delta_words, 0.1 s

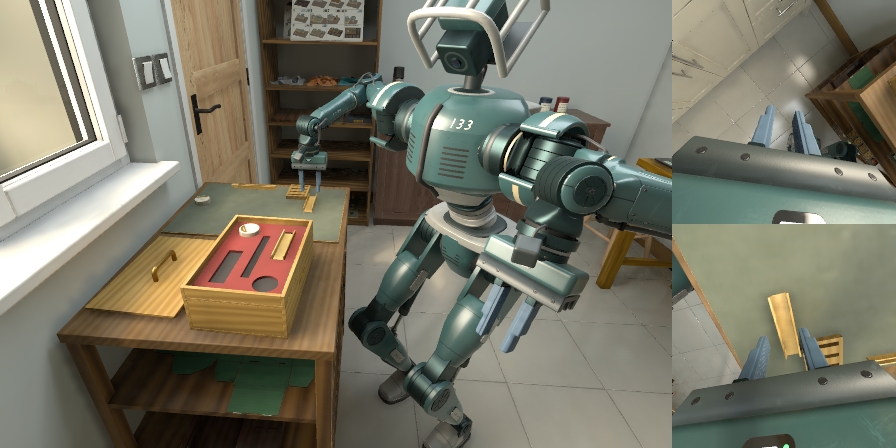R -81 503 1154, 0 100 0, -100 1 9, 42. L 217 362 356, -28 94 -20, -56 1 83, 26. Base. Camera 578, 1 49 87, 100 -1 0

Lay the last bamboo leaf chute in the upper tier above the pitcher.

R down 11 away 11 tipaway 0 L right 0 B500500500
